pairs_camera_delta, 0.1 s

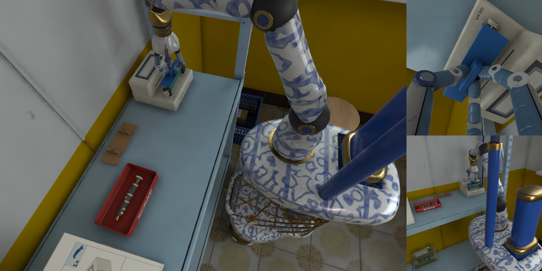R -119 -241 835, 3 52 85, -94 -27 20, 14, tips 0 -17 146, 11 8 145, -13 8 145. Base. Camera 715, -2 -52 -85

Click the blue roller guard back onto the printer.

position x=+0 y=+1 z=+2 rotation rx=+0.5 ry=+0.2 rz=-0.1 grip=-14 thumb thumb_x=+0 thumb_y=+5 thumb_z=-2 index index_x=-3 index_y=-3 index_z=-2 middle middle_x=+3 middle_y=-3 middle_z=-2 | base forward=+0 left=+0 turn_left=+0.0
